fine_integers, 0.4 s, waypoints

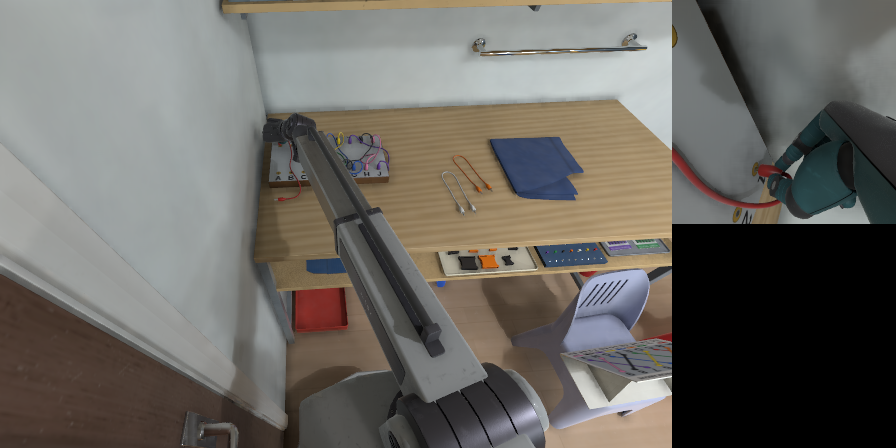R 947 290 890, 69 -12 -72, 19 98 1, 0, tips 16 41 121, 16 59 122, 6 36 84, -8 30 74, -16 31 64. Base. Head -5 53. Camera 28 166 1606, 60 -5 -80, -8 -100 0
94745,29036,89016,2289,23606,-793,0,1553,4117,12126,1588,5929,12166,625,3566,8393,-834,3007,7352,-1643,3125,6419,0,0,0,-808,9291

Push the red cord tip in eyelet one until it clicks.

94736,28808,88773,2286,23612,-805,0,1923,6876,10624,2066,3155,10991,668,3348,7934,-823,2841,6746,-1632,3024,5878,2,23,2,-814,9291
